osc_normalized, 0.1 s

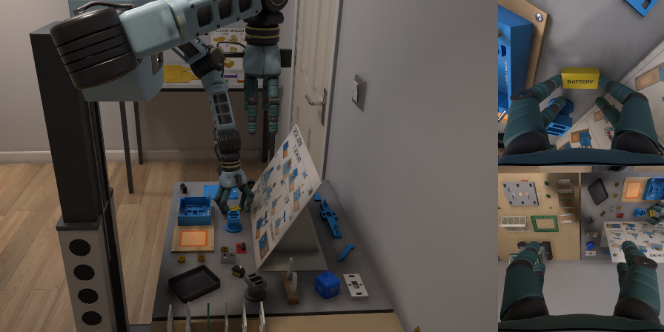R 343 -337 1292, 0 0 -100, 0 100 0, 112, tips 19 -66 131, 19 66 131, -19 66 131, -19 -66 131. L 319 102 824, 9 -18 -98, 89 46 0, 46, tips 19 30 131, 19 -32 131, -19 -31 131, -19 31 131. Base. Camera 262 -1145 1572, 7 90 -43, 100 -7 2

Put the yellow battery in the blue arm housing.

[0.000, 0.000, 0.000, 0.000, 0.000, 0.000, -1.00, 0.000, 0.000, 0.000, 0.000, 0.000, 0.000, 0.000, 0.000, 0.000, 0.000, 0.000, 0.000, 0.000, 0.000, 0.000, 0.000, 0.000, 0.000, 0.17, 0.000, 0.008, 0.000, 0.000, 0.000, 0.000, 0.000, 0.008, 0.000, 0.000, -0.008, 0.000, 0.000, 0.000, 0.000]
